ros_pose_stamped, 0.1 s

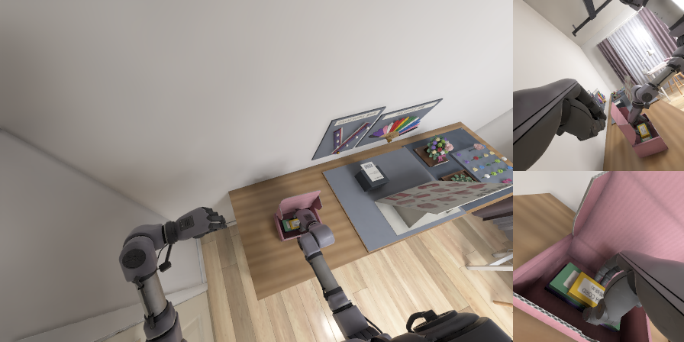R 346 -288 825, 0 0 -100, 100 -7 0, 52, tips 16 10 125, 23 77 126, 5 76 125, -12 42 58, -28 39 52. L 373 52 1133, 0 -62 -79, -7 79 -62, 0, tips 15 -43 122, 21 -52 126, 5 -49 125, -12 -41 60, -27 -39 55. Base. Camera 222 -21 1722, 46 -15 -87, -32 -95 0
right_pose: {position: {x: 0.3464, y: -0.2883, z: 0.8252}, orientation: {x: 0.730, y: 0.683, z: 0.000, w: 0.000}}
right_gripper: {position: 0.0515}
right_thumb: {thumb_x: 0.0157, thumb_y: 0.0101, thumb_z: 0.1245}
right_index: {index_x: 0.0232, index_y: 0.0767, index_z: 0.1257}
right_middle: {middle_x: 0.0050, middle_y: 0.0764, middle_z: 0.1253}
right_ring: {ring_x: -0.0117, ring_y: 0.0424, ring_z: 0.0576}
right_little: {little_x: -0.0275, little_y: 0.0393, little_z: 0.0523}
left_pose: {position: {x: 0.3727, y: 0.0519, z: 1.1334}, orientation: {x: 0.034, y: -0.945, z: 0.326, w: 0.011}}
left_gripper: {position: 0.0000}
left_thumb: {thumb_x: 0.0150, thumb_y: -0.0427, thumb_z: 0.1223}
left_index: {index_x: 0.0209, index_y: -0.0525, index_z: 0.1261}
left_middle: {middle_x: 0.0050, middle_y: -0.0491, middle_z: 0.1246}
left_ring: {ring_x: -0.0116, ring_y: -0.0415, ring_z: 0.0602}
left_little: {little_x: -0.0274, little_y: -0.0390, little_z: 0.0549}
base: {forward: 0.0000, left: 0.0000, turn_left: 0.000}

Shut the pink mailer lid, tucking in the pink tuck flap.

right_pose: {position: {x: 0.3462, y: -0.2888, z: 0.8267}, orientation: {x: 0.730, y: 0.683, z: 0.000, w: 0.000}}
right_gripper: {position: 0.0529}
right_thumb: {thumb_x: 0.0147, thumb_y: 0.0123, thumb_z: 0.1245}
right_index: {index_x: 0.0238, index_y: 0.0796, index_z: 0.1257}
right_middle: {middle_x: 0.0050, middle_y: 0.0793, middle_z: 0.1252}
right_ring: {ring_x: -0.0117, ring_y: 0.0414, ring_z: 0.0627}
right_little: {little_x: -0.0275, little_y: 0.0383, little_z: 0.0569}
left_thumb: {thumb_x: 0.0143, thumb_y: -0.0432, thumb_z: 0.1221}
left_index: {index_x: 0.0209, index_y: -0.0502, index_z: 0.1254}
left_middle: {middle_x: 0.0050, middle_y: -0.0483, middle_z: 0.1241}
left_ring: {ring_x: -0.0114, ring_y: -0.0413, ring_z: 0.0600}
left_little: {little_x: -0.0273, little_y: -0.0384, little_z: 0.0541}
base: {forward: 0.0001, left: -0.0002, turn_left: 0.000}
